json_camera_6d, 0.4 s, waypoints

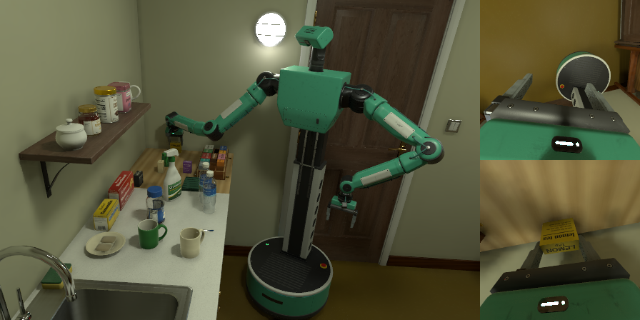R -436 -115 2266, -3 72 69, -100 -7 3, 71. L 498 305 1662, -6 91 41, -87 -24 42, 110. Base. Camera 1804, 6 -91 -41
{"right": {"position": [-0.436, -0.115, 2.266], "rotation": [-0.073, 0.688, -0.722, -0.997, -0.073, 0.031], "gripper": 0.071}, "left": {"position": [0.498, 0.305, 1.662], "rotation": [-0.481, 0.332, -0.811, -0.875, -0.241, 0.421], "gripper": 0.110}, "base": [0.000, 0.000, 0.000]}

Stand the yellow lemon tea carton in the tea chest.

{"right": {"position": [-0.428, -0.146, 2.251], "rotation": [-0.166, 0.679, -0.716, -0.986, -0.114, 0.120], "gripper": 0.064}, "left": {"position": [0.498, 0.305, 1.662], "rotation": [-0.482, 0.332, -0.811, -0.875, -0.241, 0.421], "gripper": 0.110}, "base": [0.000, 0.000, 0.000]}
